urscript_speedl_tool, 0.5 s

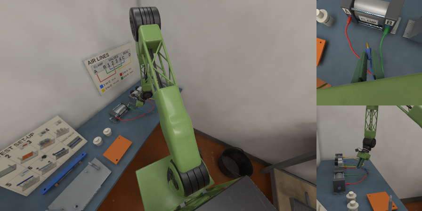R -226 755 676, -56 83 -2, -3 0 100, 13. Base. Head -23 47. Camera 877, 0 73 69, 100 0 0

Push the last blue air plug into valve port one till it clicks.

speedl(in_tool([-0.077, 0.222, 0.017, -0.50, 0.00, 0.73]), a=5)
rq_move(255)
set_base([0.000, 0.000, 0.000])
set_head([0.00, 0.00])
